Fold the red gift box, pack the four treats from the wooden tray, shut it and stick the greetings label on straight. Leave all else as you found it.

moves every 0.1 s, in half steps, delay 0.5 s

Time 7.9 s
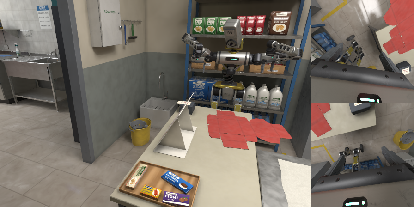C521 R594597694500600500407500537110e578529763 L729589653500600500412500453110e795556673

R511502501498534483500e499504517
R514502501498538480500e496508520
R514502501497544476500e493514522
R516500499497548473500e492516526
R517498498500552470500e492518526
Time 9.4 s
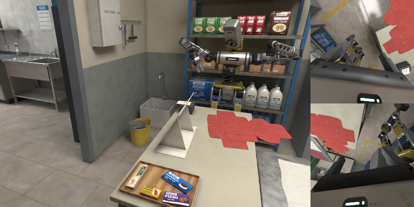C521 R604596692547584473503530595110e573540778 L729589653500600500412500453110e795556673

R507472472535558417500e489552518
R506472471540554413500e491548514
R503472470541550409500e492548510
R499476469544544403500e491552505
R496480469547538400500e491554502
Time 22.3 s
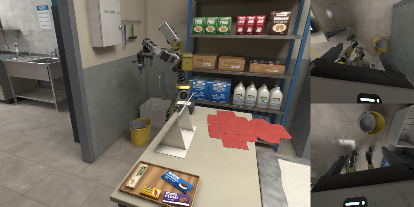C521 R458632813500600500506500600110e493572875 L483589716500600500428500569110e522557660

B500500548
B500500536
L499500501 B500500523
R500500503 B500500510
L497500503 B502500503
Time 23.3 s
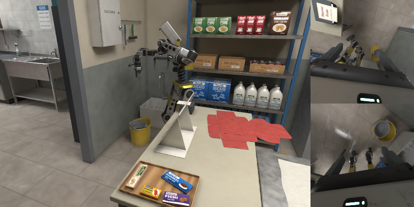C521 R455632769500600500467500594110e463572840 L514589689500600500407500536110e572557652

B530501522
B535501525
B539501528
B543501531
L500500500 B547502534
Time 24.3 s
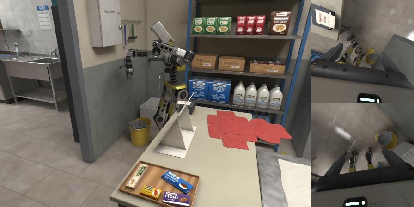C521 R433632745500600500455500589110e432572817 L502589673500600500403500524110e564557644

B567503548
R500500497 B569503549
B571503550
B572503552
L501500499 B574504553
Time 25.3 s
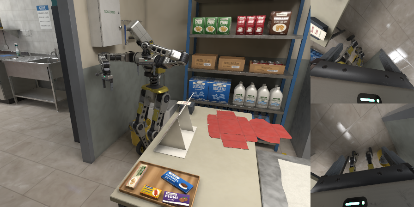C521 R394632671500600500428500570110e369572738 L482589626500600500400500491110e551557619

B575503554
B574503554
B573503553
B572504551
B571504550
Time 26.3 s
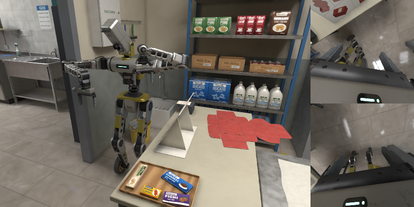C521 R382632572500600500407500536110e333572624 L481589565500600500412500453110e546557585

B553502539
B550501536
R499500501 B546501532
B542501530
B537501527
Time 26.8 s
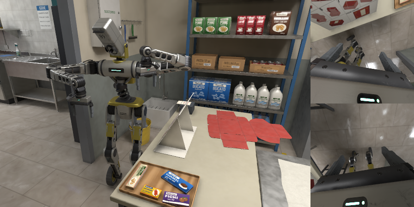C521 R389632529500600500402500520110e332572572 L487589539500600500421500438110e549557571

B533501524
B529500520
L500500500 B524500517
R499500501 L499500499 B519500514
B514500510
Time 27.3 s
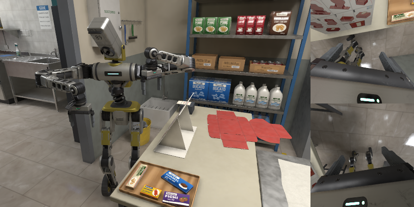C521 R400632495500600500400500506110e338572528 L496589519500600500431500428110e553557559

B510500507
L499500501
hold
hold
hold
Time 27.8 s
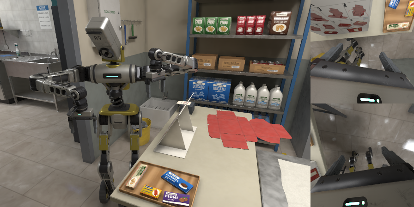C521 R406632481500600500400500500110e341572512 L501589511500600500436500424110e555557554

hold
hold
hold
R458500522500494500488
R416500544500488500476
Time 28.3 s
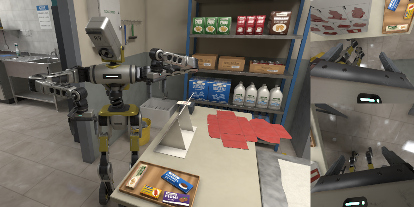C521 R408632478500600500400500498110e342572509 L502589510500600500437500423110e555557553

R395500554500484500500
R398500554500484500488
R400500553500484500500
R398500554500484500488e423498594
R397500556503484500500
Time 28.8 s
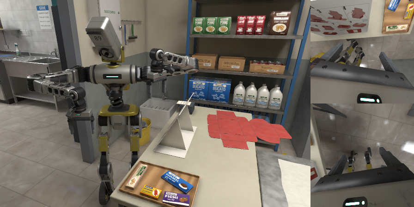C521 R402632481500600500400500495086e339572510 L502589509500600500437500423110e555557553

R398500554503484500488
R400500553501484501500
R398500554501484501488
R398500554501484501500
R405500551500486500500
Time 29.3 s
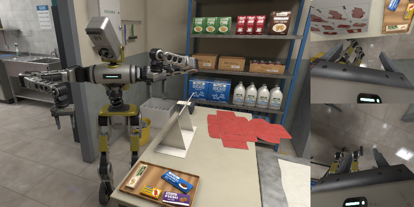C521 R374632495500600499402500481062e315573532 L502589509500600500436500423110e555557553

R442500531500492500500
R480500510
hold
hold
R500500500
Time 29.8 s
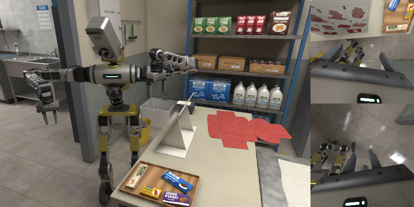C521 R347632510500600500406500467038e302575563 L502589509500600500437500423110e555557553

B501500504
B503500512
B506500522
B509500530
R501500499 B511500538
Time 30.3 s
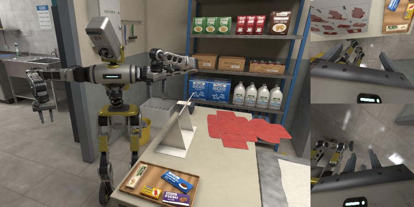C521 R342632512500600500407500464038e301575572 L502589509500600500437500423110e555557553

B514501546
R501500499 L501500501 B516501554
B517501560
B519501566
R500500500500498500500 B521501571
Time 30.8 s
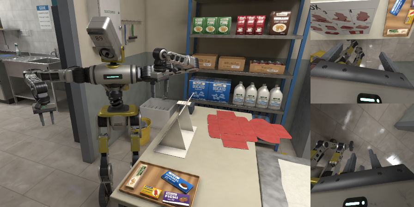C521 R348632503500600500409500458038e302575562 L508589512500600500442500418110e557557558

B522502576
B522502579
L503500503 B523502581
B524502583
L500500500 B524502584
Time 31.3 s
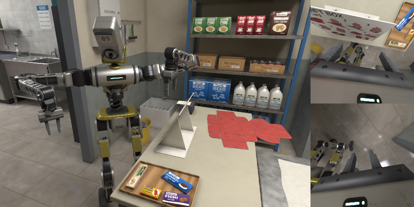C521 R370632478500600500421500439038e312575527 L523589522500600500461500408110e561557576

B524502583
B524501581
B523501579
B522501576
B521502572
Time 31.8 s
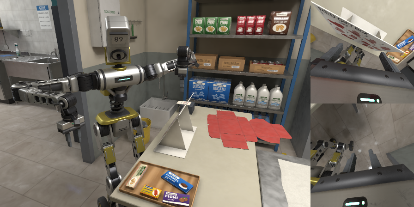C521 R408632452500600500443500418038e337575483 L542589540500600500490500400110e561557603

B519502567
B517501561
B515501554
L499500499 B514500547
B512500540
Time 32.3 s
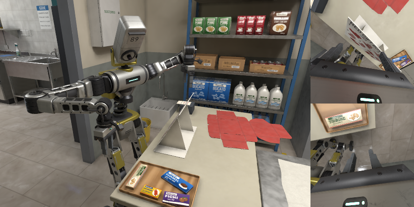C521 R454632439500600500472500404038e382575442 L554589564500600500523500403110e551557633

B509500532
R497500500 B506500522
L500500500 B504500513
R497500500500502500500 L500500497
hold
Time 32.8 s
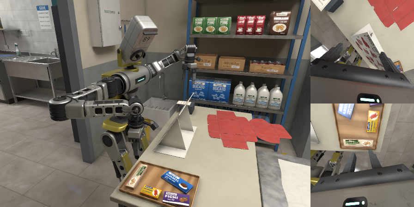C521 R482632438500600500490500401038e408575430 L557589579500600500540500408110e543557646

hold
hold
hold
L503508500500496500469
L521548502500474500500
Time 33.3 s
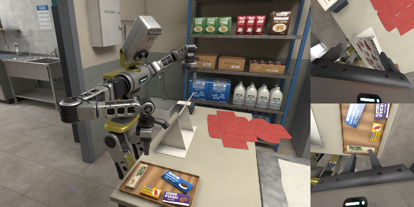C521 R490632439500600500495500400038e420575425 L557589584500600500545500411110e539557650

L539594508500452500460
L543616512500442500468
L533614513499440501468
L516598512489448512500
L499580511482460525500
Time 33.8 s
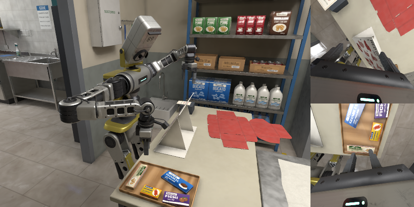C521 R490632439500600500495500400038e419575425 L559593584500600500552500414079e539558651

L488564511473470535500
L481552509467476541500
L475544509463476542500
L473542509461478543500
L471542510462478545500
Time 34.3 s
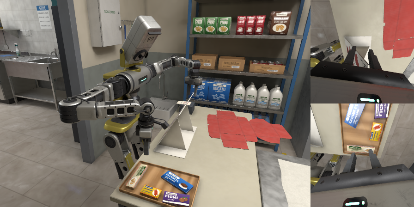C521 R490632439500600500495500400038e419575425 L566621587491599493585504448037e536568655

L471540513464478544500
L471538513464478544500
L471538513464478544500
L472536514464478544500
L477532513465478539500
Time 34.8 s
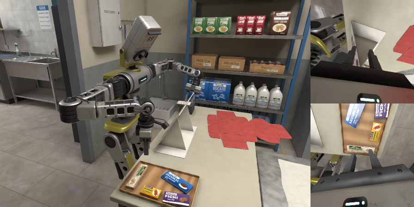C521 R490632439500600500495500400038e419575425 L560632590463584460590522462037e529574660

L487520509477486526500
hold
hold
hold
hold
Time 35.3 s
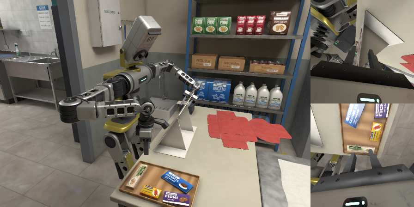C521 R490632439500600500495500400038e419575425 L552643593448546428583545469037e527578661

hold
L485508481
L474518462
L468522456
L470520457
L474518462
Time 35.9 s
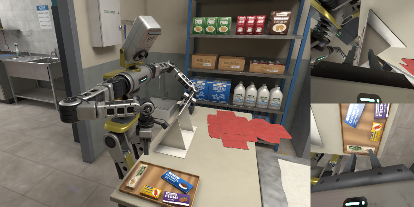C521 R490632439500600500495500400038e419575425 L551644594448537423581550469037e529579660

L479516468
L487510480
L493504490
hold
hold
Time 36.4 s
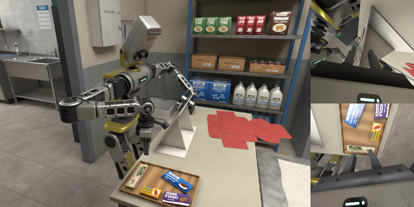C521 R490632439500600500495500400038e419575425 L545648585448537423581550469037e530580659

L500500500500500500463
hold
hold
hold
hold
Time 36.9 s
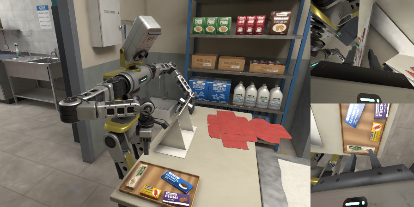C521 R490632439500600500495500400038e419575425 L542651580448537423581550469037e532581658

hold
L499500482499488499500
L499500460499474499500
L498502456499472499500
L498502462499476499500e484508506
L499502466499478499500e483512508
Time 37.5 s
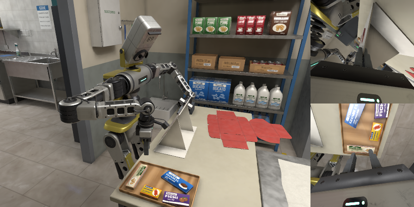C521 R490632439500600500495500400038e419575425 L542651580448537423581550469003e532581658

L497502470499480499500e478514509
L498502474499482499500e483514508
L498502474499482499500e483512508
L499500472499482499500e486516505
L499500457499478499500e487522504
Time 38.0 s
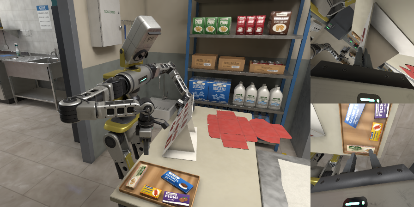C521 R490632439500600500495500400038e419575425 L542651572463537415585550484003e529582660

L500500443499472499500e489534499
L502500439499470499500e492538497
L503500441499474499500e495546491
L506500459499482499500e496538490
L505500482
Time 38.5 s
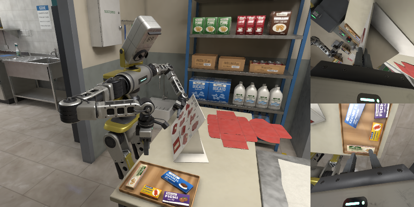C521 R490632439500600500495500400038e419575425 L541651565478537410587550499003e524585662

hold
hold
L506500473499494499500
L511500450500488500500
L513500437500486500500
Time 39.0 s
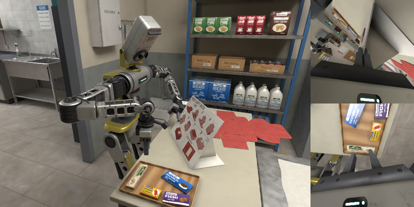C521 R490632439500600500495500400038e419575425 L542651551500537407584550520003e522595661

L516500437499488499500
L515500436499492499500e559516446
L519500426499494499500e570510437
L522500420e570508426
L524500419e563506421
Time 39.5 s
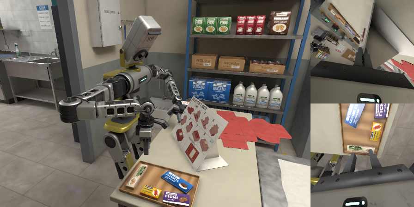C521 R490632439500600500495500400038e419575425 L543651545504537407584550523003e525598659

L528500421e556502422
L531500421499502499500e549500423
L532500422499504499500e542498424
L535500425499506499500e535496425
L536500427499510499500
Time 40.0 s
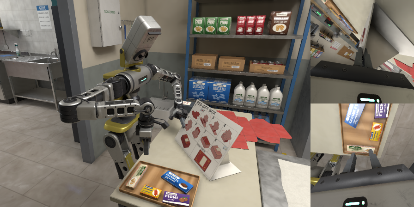C521 R490632439500600500495500400038e419575425 L548651525511537408582550529003e545601639

L538500428499510499500
L539500427499510499500
L540500428499512499500
L539500427499514499500
L539500427499516499500
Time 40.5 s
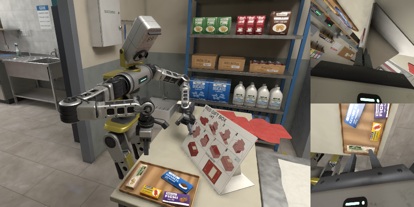C521 R490632439500600500495500400038e419575425 L556651506507537407582550527003e555600622

L536500427499516499500e486534416
L533500427499518499500
L529500431499516499500
L523500442497514497500
L515500460497510497500e475510431
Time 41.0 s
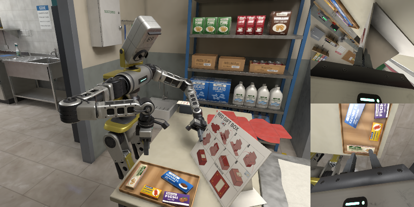C521 R490632439500600500495500400038e419575425 L567651487496537407585550516003e558604604

L508500479
hold
hold
L501500501499498499530
hold
